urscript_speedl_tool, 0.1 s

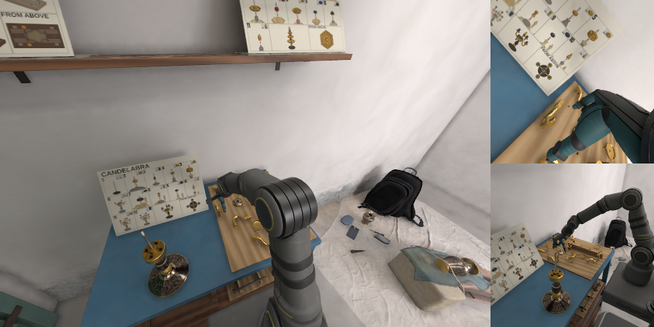R -108 588 502, 3 100 -8, -40 8 91, 53, tips 13 -6 105, 13 84 106, 5 36 62. Base. Camera 708, 0 59 81, 100 0 0

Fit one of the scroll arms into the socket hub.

speedl(in_tool([0.036, 0.020, 0.095, -0.04, -0.02, -0.04]), a=5)
rq_move(126)
set_thumb([0.000, 0.044, 0.001])
set_index([0.000, -0.043, 0.001])
set_middle([0.000, 0.000, 0.000])
set_base([0.000, 0.000, 0.00])
